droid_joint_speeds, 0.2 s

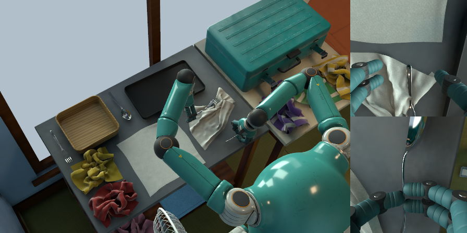R joints 105 52 -73 132 69 -90 -85, 412 -60 791, 26 4 -97, -96 -13 -26, 0, tips 0 -13 129, 12 2 130, -12 1 130. L joints 114 46 -67 73 -89 98 52, 601 106 867, -4 0 -100, 100 -1 -4, 70, tips 0 44 146, 12 -43 147, -12 -43 147. Torso joints 354. Base. Camera -211 707 2466, 43 -29 -85, -53 -85 2

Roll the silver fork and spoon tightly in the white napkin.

[-0.02, -0.01, -0.02, -0.01, -0.03, 0.01, 0.00, 1.00, 0.000, 0.000, 0.000, 0.000, 0.000, 0.000, 0.000, 0.000, 0.000, 0.00, 0.00, 0.00, 0.00, 0.00, 0.00, 0.00, 0.44, 0.000, 0.000, 0.000, 0.000, 0.000, 0.000, 0.000, 0.000, 0.000, 0.000, 0.000, 0.000, 0.00]
